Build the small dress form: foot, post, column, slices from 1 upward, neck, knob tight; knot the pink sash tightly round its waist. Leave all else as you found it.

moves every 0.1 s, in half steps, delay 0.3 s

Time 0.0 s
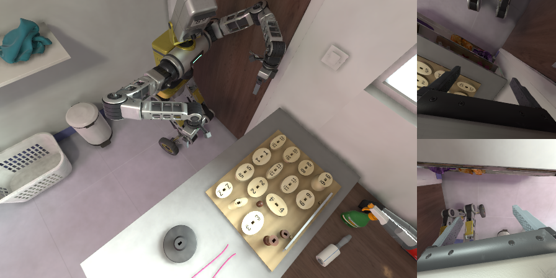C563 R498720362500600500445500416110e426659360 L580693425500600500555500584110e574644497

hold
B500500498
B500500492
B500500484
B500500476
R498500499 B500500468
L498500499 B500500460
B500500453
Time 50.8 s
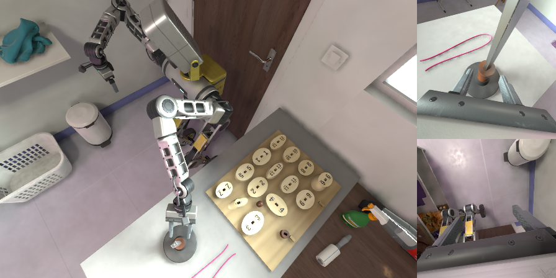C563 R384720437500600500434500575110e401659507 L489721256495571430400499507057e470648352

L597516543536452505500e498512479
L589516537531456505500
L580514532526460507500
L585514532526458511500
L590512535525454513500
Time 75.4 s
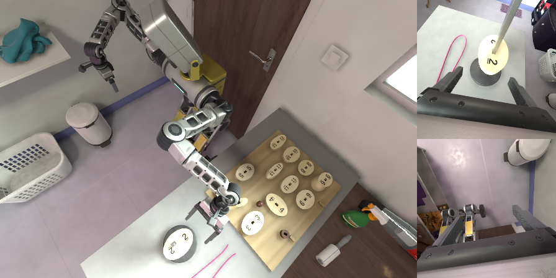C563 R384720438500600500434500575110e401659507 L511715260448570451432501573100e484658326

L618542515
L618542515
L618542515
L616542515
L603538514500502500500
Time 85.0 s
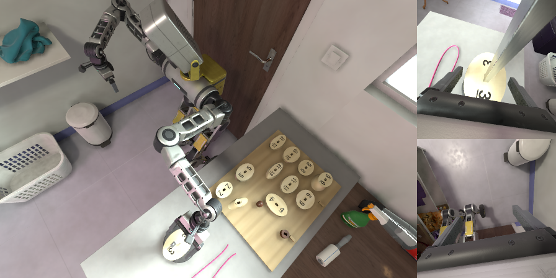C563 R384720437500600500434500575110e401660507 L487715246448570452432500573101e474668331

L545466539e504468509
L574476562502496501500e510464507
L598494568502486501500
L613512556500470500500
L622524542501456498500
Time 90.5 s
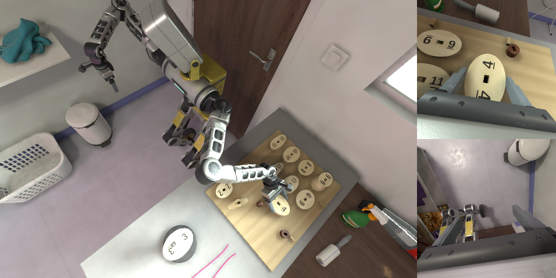C563 R384720437500600500434500575110e401659507 L604744288546571446424500435084e513678307

L416412466500534500500
L411414463500536500500e446454540
L411414463500538500500e451452542
L411414463500538500500
L410414465499536502500
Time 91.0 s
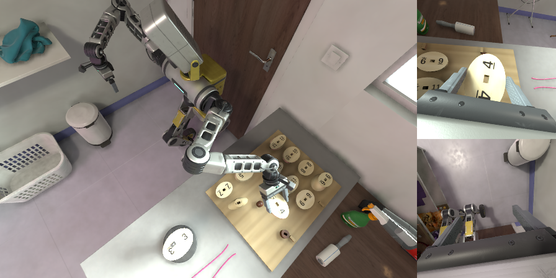C563 R384720437500600500434500575110e401659507 L587715281531571437410500456084e497662316

L410414465499536502500
L410414465500536500500
L410414465500538500500
L411414468500538500500
L411414468499536502500
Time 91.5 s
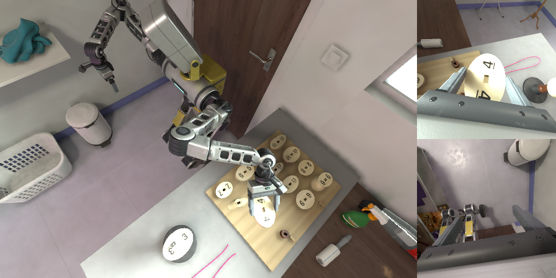C563 R384720437500600500434500575110e401659507 L562691272508571430401500489084e487652328

L411414468499536502500
L411414468500536500500
L411412468498536499500
L410412470497536501500
L408418469499536502500
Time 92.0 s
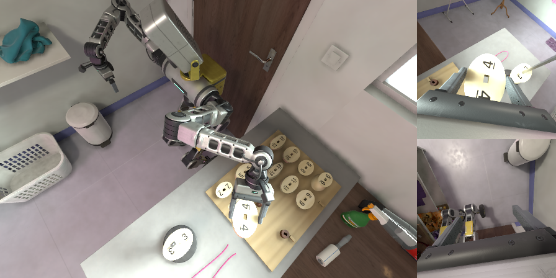C563 R384720437500600500434500575110e401659507 L540670264486571431402500520084e485645334

L401434465499536502500
L393456463499534502500
L388482460499530502500
L388504460497526501500
L407516466497518501500
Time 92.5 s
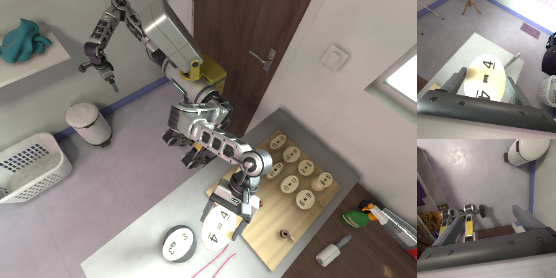C563 R384720438500600500434500575110e401659507 L515648255464571440414500551084e490638337

L434514475500512500500
L466508487
L491504495499502502500
hold
hold
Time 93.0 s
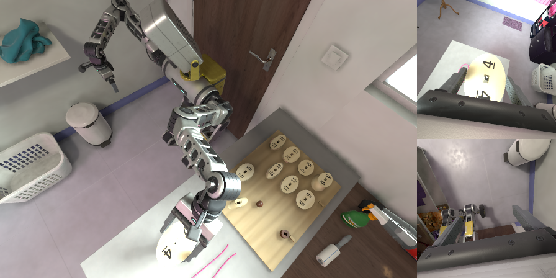C563 R384720437500600500434500575110e401659507 L488648246452571449427500569084e490642334

hold
hold
hold
L502500501
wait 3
L496504500500508500500
L492510498501514498500
L495520497500512500500
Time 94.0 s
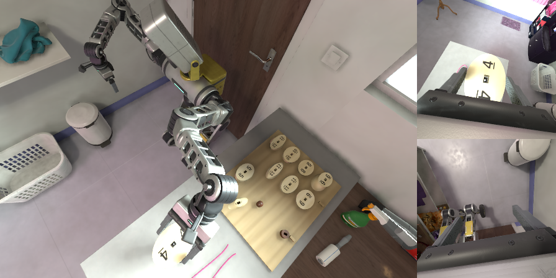C563 R384720437500600500434500575110e401659507 L488648246451571449427500569084e489642334

L496526498
L500528500
L499524502501500498500
L500514500
L500504500
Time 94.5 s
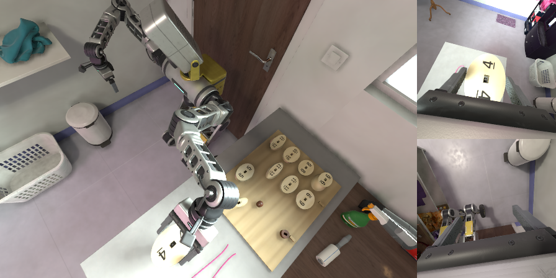C563 R384720437500600500434500575110e401659507 L486652246447570452433500574084e490643333

hold
hold
L500526500
L500554500
L498582499
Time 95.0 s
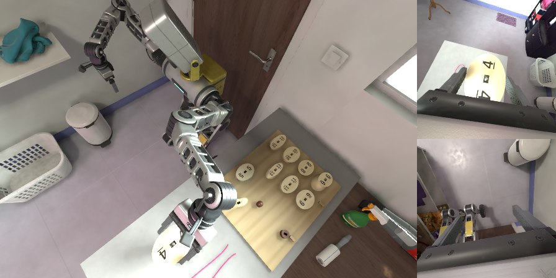C563 R384720437500600500434500575110e401659507 L486656246448571453433500574084e488644333

L500596500
L500604500
L500604500
L500604500
L502602501
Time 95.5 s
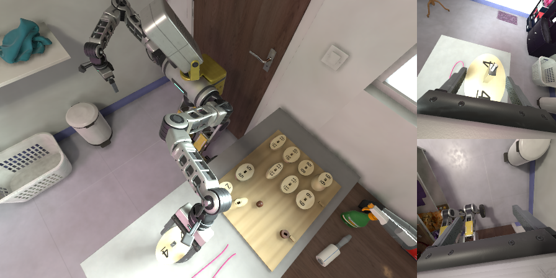C563 R384720437500600500434500575110e401659507 L486677246448571453433500574084e480652333

L502600501
L500596500e488538494
L500574500e495526493
L502548501
L502524501
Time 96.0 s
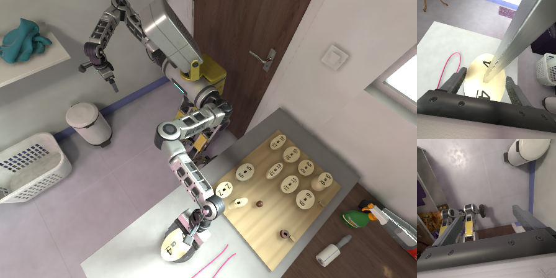C563 R384720437500600500434500575110e401659507 L486705246448571453433500574084e475664332

L500508500
hold
hold
L500502500500500500516
hold
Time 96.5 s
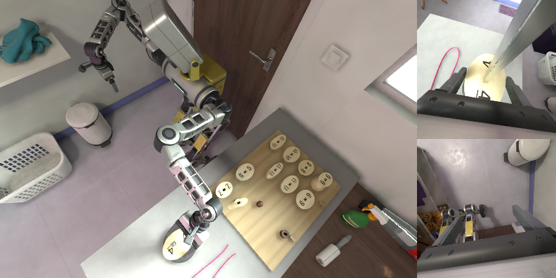C563 R384720438500600500434500575110e401659507 L487711246448571453433500574084e474667331

hold
hold
L508488506
L519472519
L545466539500498500500
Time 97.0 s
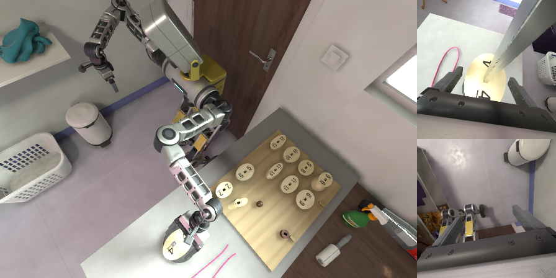C563 R384720437500600500434500575110e401659507 L487712246448571453433500574100e474667331

L575474561500492500500
L591492564500478500500
L593506547500458500500
L588518529502444501500
L582524520502438501500
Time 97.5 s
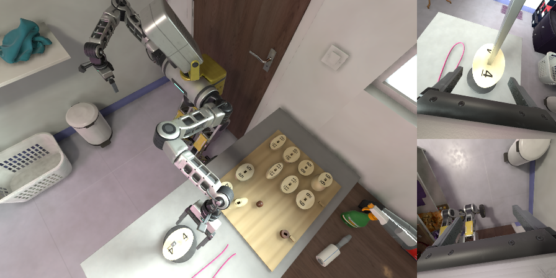C563 R384720437500600500434500575110e401659507 L502706257452571448427500568100e474662334

L579524516501438498500e480516517
L579522518501438498500
L579524520500436500500
L578524520500436500500
L578524520501438498500
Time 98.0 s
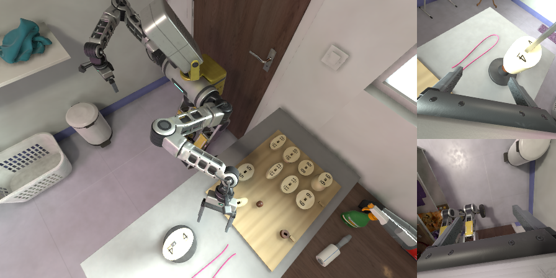C563 R384720437500600500434500575110e401659507 L524711264486571431402500520100e470665338

L577524521501438498500e492522503
L571522523500442500500e493518501
L561518525500448500500e496514500
L556520531500448500500e497510501
L551520542501442498500
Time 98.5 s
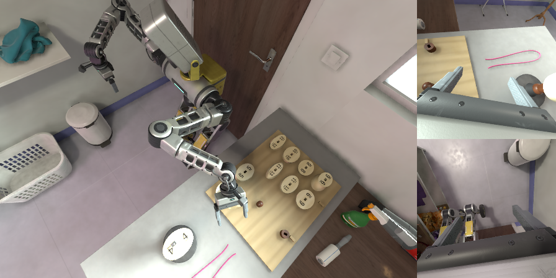C563 R384720437500600500434500575110e401659507 L543717269523571433406500467100e467671339

L546522555501438498500
L536522566500438500500
L528520573500436500500
L523520577500436500500
L522522576498438499500
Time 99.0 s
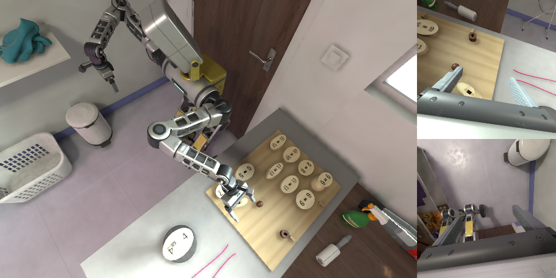C563 R384720437500600500434500575110e401659507 L557723280554571455435500424100e465675340

L520520575500440500500
L517518572500442500500
L515518568500446500500
L515520568500444500500
L515522575500440500500
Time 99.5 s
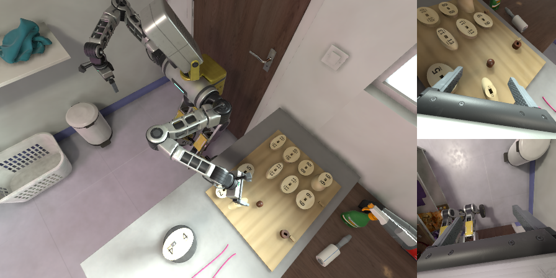C563 R384720437500600500434500575110e401659507 L563728302571571494492500400100e463688342

L515522580500438500500
L514522579500436500500
L510520573500442500497
L509516561499450502500
L505510543499464502500e524500472
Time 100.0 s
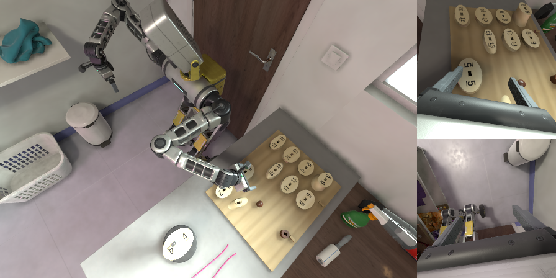C563 R384720437500600500434500575110e401659507 L567733321565570529541500409100e466696338

L502506519
hold
hold
hold
hold
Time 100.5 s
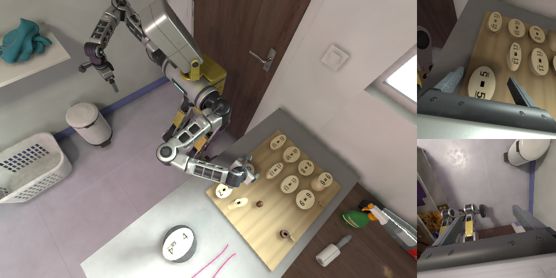C563 R384720437500600500434500575110e401659507 L569737332552571548568500426097e472699330

L500522500
L500546500500504500500
L500556500
L500556500500504500500
L500550500
L500538500
L500522500
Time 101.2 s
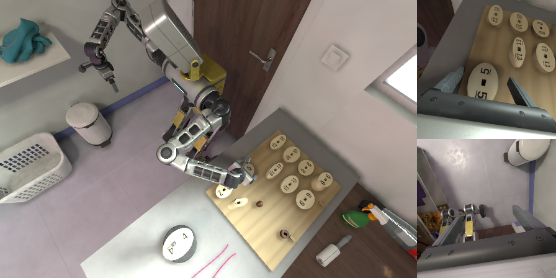C563 R384720437500600500434500575110e401659507 L569744332553571547566500425097e472703332

hold
hold
L500498500500500500460
L500498500500500500460
L500500500500500500460
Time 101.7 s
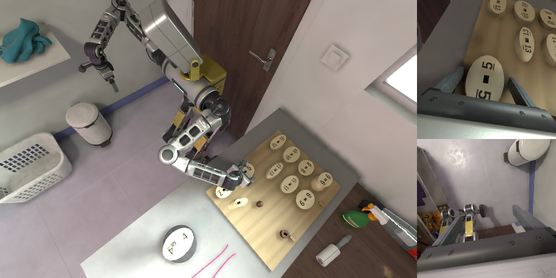C563 R384720437500600500434500575110e401659507 L569753332553571546566500424097e473708333

L500500500500500500490
L500500500500500500490
L500500500500500500490
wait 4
L500478500
L500454500
L498426499
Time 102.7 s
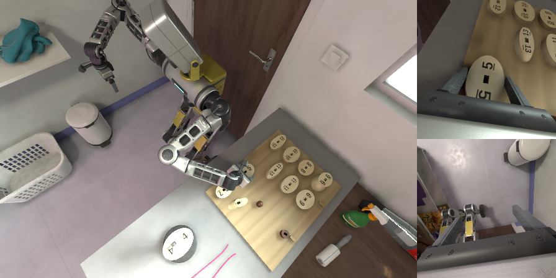C563 R384720437500600500434500575110e401659507 L569753332553571546566500425081e473708333

L496406495502506501500
L487400478502524501500e470442518
L474406459501544498500e459440544
L464416448501556498500
L459424443501560498500
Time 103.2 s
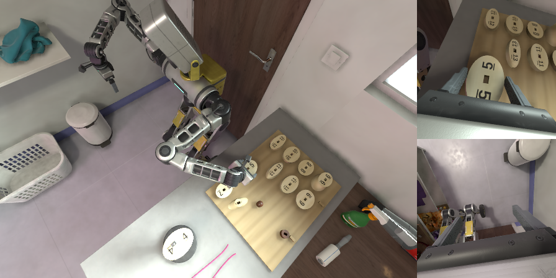C563 R384720437500600500434500575110e401659507 L567733330556571542559500419081e469697333

L459428441500562500500
L459430441500560500500e473472558
Re502500501 L459430443500558500500e484530535
L458432442500560500500e492554516
L454434441500562500500e500532504
